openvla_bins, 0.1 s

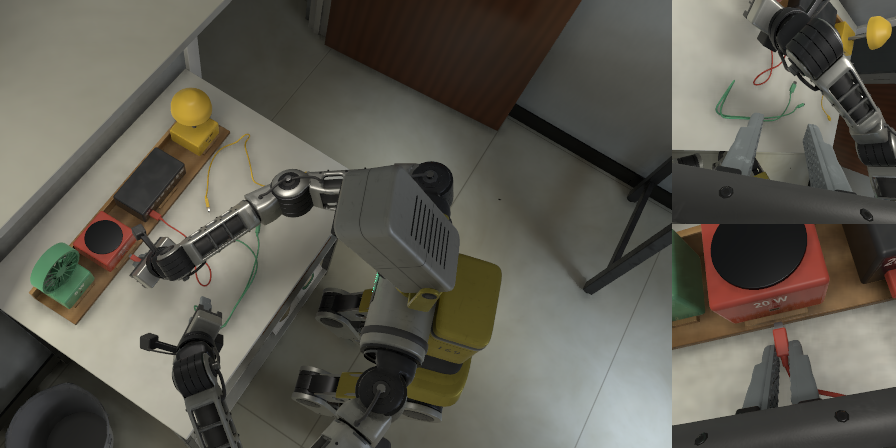R -455 89 1526, -59 4 81, 51 -76 40, 11. L -267 174 1277, -15 -36 92, 48 -84 -25, 40. Base. Camera 1516, 12 -40 -91

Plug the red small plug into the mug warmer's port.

124 127 129 128 128 128 0 128 128 128 128 128 128 92 128 128 128
